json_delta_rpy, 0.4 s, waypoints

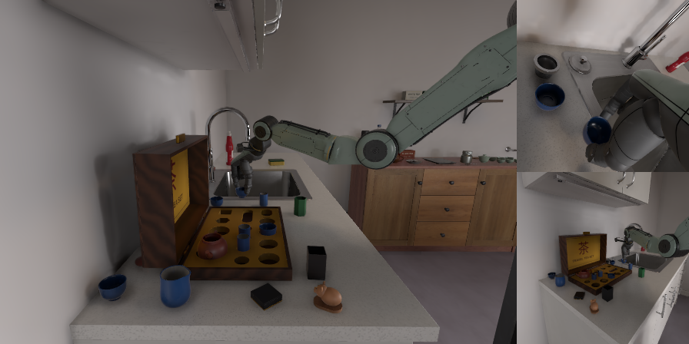R 718 -386 62, 0 0 -100, 61 -79 0, 26, tips 20 25 149, 20 86 150, 8 53 77, -13 50 69. Base. Camera 628 582 354, 3 -97 -23, -100 -3 0

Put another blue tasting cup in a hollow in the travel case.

{"arm": {"position": {"x": -28.3, "y": 68.4, "z": 38.2}, "rotation": {"roll": 0.1, "pitch": 0.1, "yaw": 0.0}, "grip": 0.10, "thumb": {"thumb_x": 0.9, "thumb_y": 12.8, "thumb_z": -2.0}, "index": {"index_x": 1.3, "index_y": -11.8, "index_z": -2.2}, "middle": {"middle_x": 0.0, "middle_y": 1.7, "middle_z": -1.6}, "ring": {"ring_x": -0.5, "ring_y": 0.5, "ring_z": -1.2}}}
